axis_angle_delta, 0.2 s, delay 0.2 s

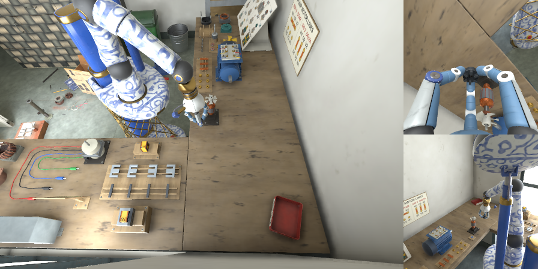R 501 66 122, 21 3 -98, -80 59 -15, 23, tips 0 -20 147, 18 10 146, -16 9 146. Base. Camera 860 -262 812, -38 35 -86, 74 67 -5

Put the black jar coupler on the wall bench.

position: 0.0 0.0 -7.0; rotation: -0.02 0.65 -0.76 16.9; gripper: 0.8; thumb: 0.0 1.7 -0.7; index: -1.9 -1.2 -1.1; middle: 1.5 -1.1 -0.9
base: 0.0 0.0 0.0
